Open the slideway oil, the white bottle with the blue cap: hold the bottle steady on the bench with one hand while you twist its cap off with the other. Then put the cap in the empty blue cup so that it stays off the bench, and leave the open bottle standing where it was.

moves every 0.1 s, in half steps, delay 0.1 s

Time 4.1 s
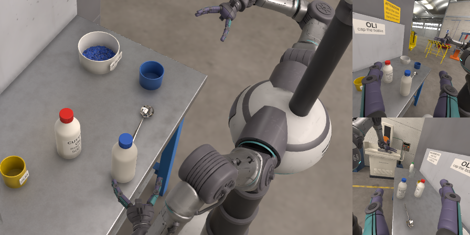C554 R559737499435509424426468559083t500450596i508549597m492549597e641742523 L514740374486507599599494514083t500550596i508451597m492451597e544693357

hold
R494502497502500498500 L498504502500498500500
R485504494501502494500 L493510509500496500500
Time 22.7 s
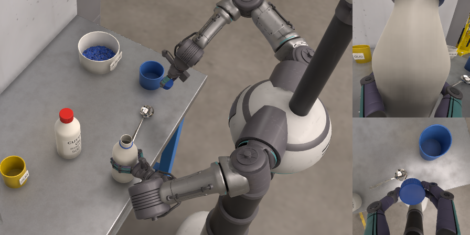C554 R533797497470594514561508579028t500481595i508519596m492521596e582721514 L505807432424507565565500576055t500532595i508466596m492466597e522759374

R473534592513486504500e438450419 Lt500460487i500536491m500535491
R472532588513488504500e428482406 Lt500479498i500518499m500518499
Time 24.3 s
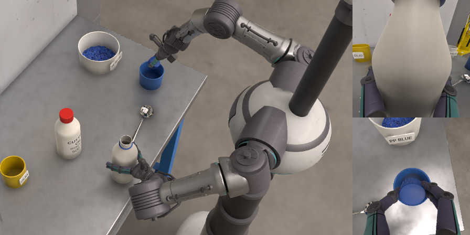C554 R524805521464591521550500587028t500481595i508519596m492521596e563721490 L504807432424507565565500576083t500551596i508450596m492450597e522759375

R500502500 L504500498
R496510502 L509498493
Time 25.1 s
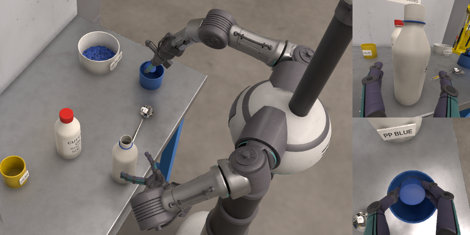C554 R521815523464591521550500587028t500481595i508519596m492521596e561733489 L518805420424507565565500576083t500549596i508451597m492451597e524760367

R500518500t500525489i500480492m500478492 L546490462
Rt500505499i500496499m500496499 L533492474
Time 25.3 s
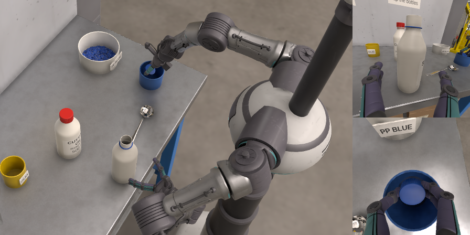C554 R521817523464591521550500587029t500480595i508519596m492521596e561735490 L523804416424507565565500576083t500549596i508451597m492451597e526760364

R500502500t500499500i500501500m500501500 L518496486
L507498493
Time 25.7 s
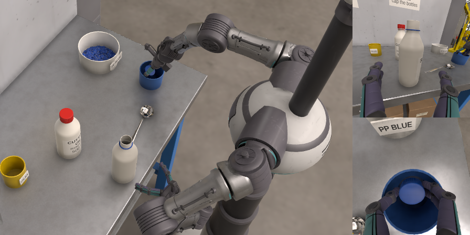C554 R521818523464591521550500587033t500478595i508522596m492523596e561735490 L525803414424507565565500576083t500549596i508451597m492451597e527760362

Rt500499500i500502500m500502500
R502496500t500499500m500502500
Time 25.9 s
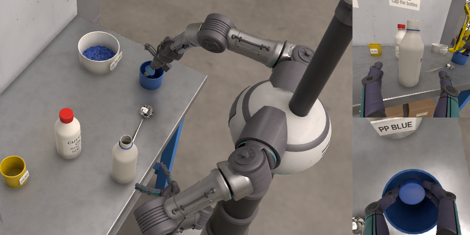C554 R521818523464591521550500587035t500477595i508522596m492524596e561735490 L525803414424507565565500576083t500549596i508451597m492451597e527760362

R502486500t500499500
R502472500t500499500
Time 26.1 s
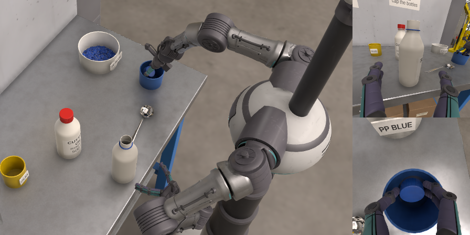C554 R521817523464591521550500587036t500477595i508523596m492525596e561734490 L525803414424507565565500576083t500549596i508451597m492451597e527760362

R502456498t500498500i500502500
R505442495t500497501i500503501m500502501
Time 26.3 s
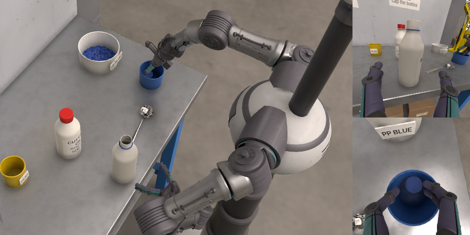C554 R521812522464591521550500587037t500476595i508524596m492525596e561729489 L525803414424507565565500576083t500549596i508451597m492451597e527760362

R509436495t500497501i500503500m500502500
R511436495t500497501i500503500m500502500
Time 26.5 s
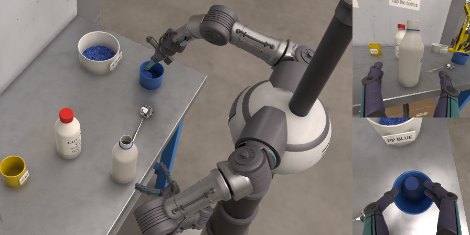C554 R522805522464591521550500587041t500474596i508526597m492526597e562723488 L525803414424507565565500576083t500549596i508451597m492451597e527760362

R513440492t500496500i500504500m500503500
R515444492t500498500i500502500m500502500e515446490
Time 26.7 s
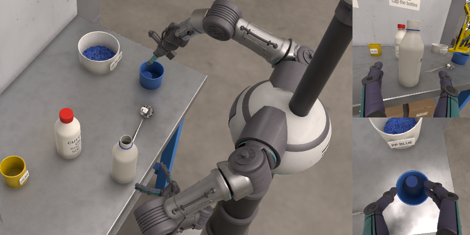C554 R524799521464591521550500587044t500472596i508527597m492527597e563717486 L525803414424507565565500576083t500549596i508451597m492451597e527760363

R515446492t500495500i500505500m500505500e519448494
R515448492t500498500i500502500m500502500e519452490
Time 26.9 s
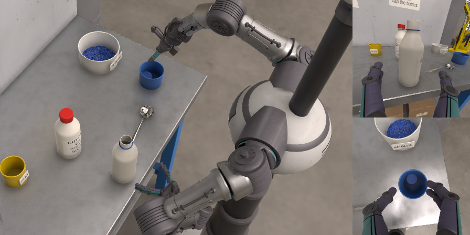C554 R525793520464591521550500587047t500470596i508529597m492529597e565711485 L525803414424507565565500576083t500549596i508451597m492451597e527760363

R513448492t500495500i500505500m500505500e518456482
R511452493t500498500i500502500m500502500e516462482
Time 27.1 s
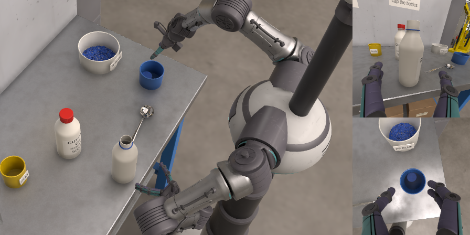C554 R527787519463591521550500587051t500468596i508531597m492531597e567706483 L525803414424507565565500576083t500549596i508451597m492451597e527760363

R509464495t500496500i500504500m500504500e512474484
R508476497t500497500i500503500m500503500e507484489
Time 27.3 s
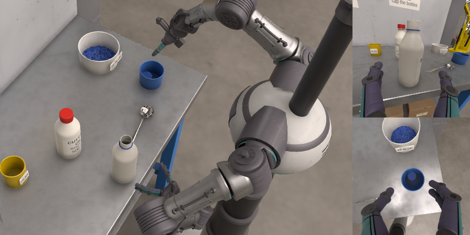C554 R528783519464591521550500587055t500467596i508533597m492533597e568703482 L525803414424507565565500576083t500549596i508451597m492451597e527760363

Re503494494
hold
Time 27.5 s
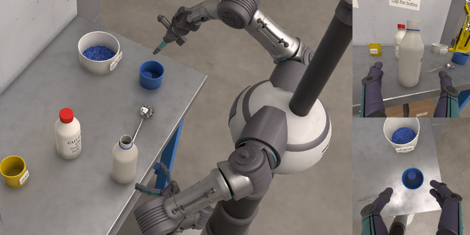C554 R528782519464591521550500587058t500465596i508534597m492535597e569702481 L525803414424507565565500576083t500549596i508451597m492451597e527760363

R500500500
hold
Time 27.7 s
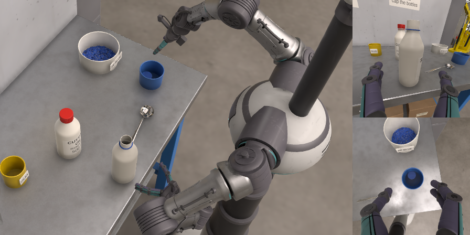C554 R528782519464591521550500587059t500464596i508535597m492535597e569702481 L525803414424507565565500576083t500549596i508451597m492451597e527760362

hold
hold
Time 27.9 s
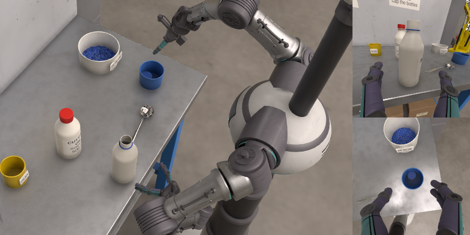C554 R528782519464591521550500587059t500464596i508535597m492535597e569702481 L525803414424507565565500576083t500549596i508451597m492451597e527760362

hold
hold
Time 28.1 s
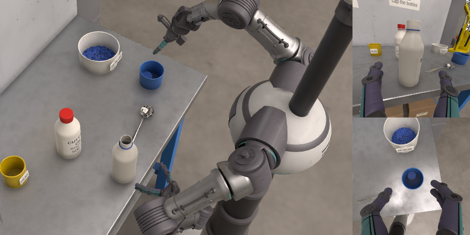C554 R528782519464591521550500587059t500464596i508535597m492535597e569702481 L525803414424507565565500576083t500549596i508451597m492451597e527760362

hold
hold
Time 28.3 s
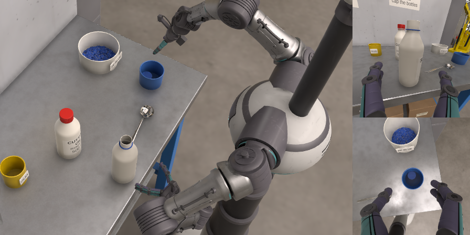C554 R528782519464591521550500587059t500464596i508535597m492535597e569702481 L525803414424507565565500576083t500549596i508451597m492451597e527760362

done
